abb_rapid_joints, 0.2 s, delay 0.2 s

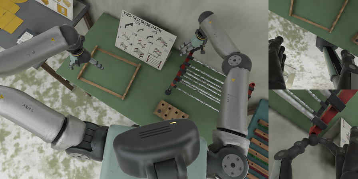R joints 95 11 -125 42 -70 28 16, 698 -219 271, 0 -1 -100, -32 95 0, 17, tips 0 -18 143, 23 87 141, 0 17 146, -23 81 144. L joints -22 129 23 123 -66 27 -126, 429 363 443, -1 0 -100, 0 -100 0, 126, tips 0 76 145, 23 -74 147, 0 -74 147, -23 -74 147. Torso joints 900. Base. Camera 95 61 1260, 28 5 -96, 14 -99 -1
T_ROB_R: MoveAbsJ [95.0,11.1,-124.7,42.1,-69.8,27.6,16.1], vmax, fine, tool0;
T_ROB_R: g_MoveTo 16.9;
T_ROB_R: Set_thumb [0.0,-17.9,143.4];
T_ROB_R: Set_index [23.0,87.1,141.2];
T_ROB_R: Set_middle [0.0,16.7,145.7];
T_ROB_R: Set_ring [-23.0,80.9,144.1];
T_ROB_L: MoveAbsJ [-21.8,128.8,23.1,122.8,-66.2,27.1,-126.1], vmax, fine, tool0;
T_ROB_L: g_MoveTo 126.1;
T_ROB_L: Set_thumb [0.0,75.7,144.9];
T_ROB_L: Set_index [23.0,-74.1,146.5];
T_ROB_L: Set_middle [0.0,-74.1,146.5];
T_ROB_L: Set_ring [-23.0,-74.1,146.5];
Set_torso [900.3];
Set_base [0.0,0.0,0.0];

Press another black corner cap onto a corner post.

T_ROB_R: MoveAbsJ [94.1,10.7,-125.0,40.9,-69.2,28.3,15.6], vmax, fine, tool0;
T_ROB_R: g_MoveTo 2.3;
T_ROB_R: Set_thumb [0.0,10.5,128.5];
T_ROB_R: Set_index [23.0,86.8,141.4];
T_ROB_R: Set_middle [0.0,-28.2,115.7];
T_ROB_R: Set_ring [-23.0,80.6,144.3];
Set_base [0.2,0.1,0.0];
